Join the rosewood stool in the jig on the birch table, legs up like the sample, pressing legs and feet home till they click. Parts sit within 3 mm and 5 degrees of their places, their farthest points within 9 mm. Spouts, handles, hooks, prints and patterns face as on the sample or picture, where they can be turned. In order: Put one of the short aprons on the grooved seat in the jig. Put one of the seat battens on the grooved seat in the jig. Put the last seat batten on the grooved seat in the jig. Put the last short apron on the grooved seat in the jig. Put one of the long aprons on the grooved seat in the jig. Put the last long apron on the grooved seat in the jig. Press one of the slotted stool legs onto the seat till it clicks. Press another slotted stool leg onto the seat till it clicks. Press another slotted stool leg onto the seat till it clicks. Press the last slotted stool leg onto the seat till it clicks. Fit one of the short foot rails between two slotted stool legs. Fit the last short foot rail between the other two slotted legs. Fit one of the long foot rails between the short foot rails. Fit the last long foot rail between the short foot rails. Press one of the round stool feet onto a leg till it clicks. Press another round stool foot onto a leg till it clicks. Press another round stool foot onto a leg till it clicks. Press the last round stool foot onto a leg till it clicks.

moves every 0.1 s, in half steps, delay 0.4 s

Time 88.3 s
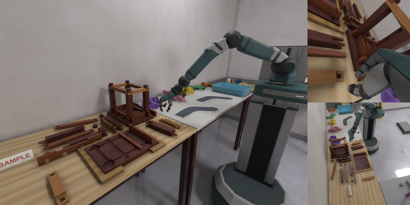C520 R519599492496600509400496501011t515528624i515565626m507543575e612486484

hold
hold
hold
hold
hold
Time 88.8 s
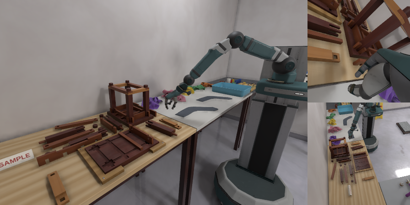C520 R527599502496600509400496501011t515528624i515565626m507543575e621486493

hold
hold
R499500495502498501500
R497500486504494500500
R492502474508486502500
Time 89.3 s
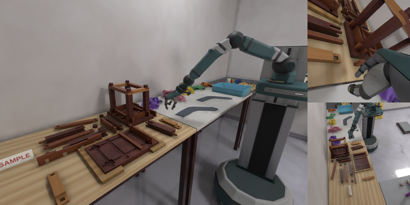C520 R527599501496600509400496501011t515528624i515565626m507543575e620486493

R488502465511480504500
R487502459516476505500
R486500454517472506500
R487502452519470507500
R487502452519470507500
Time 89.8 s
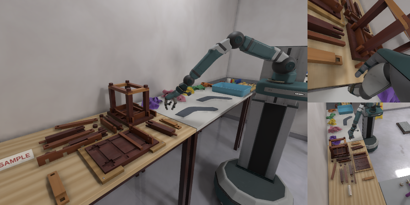C520 R526599498495599511400496496011t515528624i515565626m507543575e620486491

R486502454521470508500
R486502454521470508500
R486504454521470508500
R488504453521472508500
R488504453520472510500
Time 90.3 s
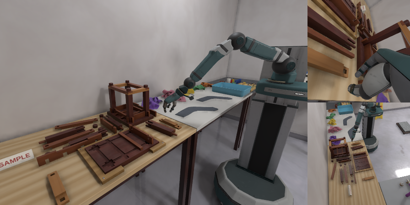C520 R522599488486596524405493471011t515528624i515565626m507543575e619488485

R487504452522472511500
R485508451522472511500
R486510450520472510500
R488516453518476509500
R489520461515480507500
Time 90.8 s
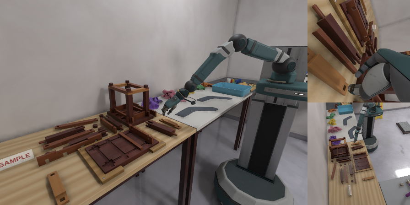C520 R518600477471588536416495446011t515528624i515565626m507543575e618490479

R490522473509488505500
R497522486
R500514496
hold
hold
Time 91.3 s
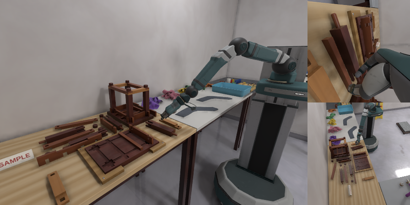C520 R514603465455579543431500428011t515528624i515565626m507543575e616496474

R498502496t500505500i501494500
R495506492
R492514490
R492520490501498498500i500496499
R497520493t500506499i501493498m500500498
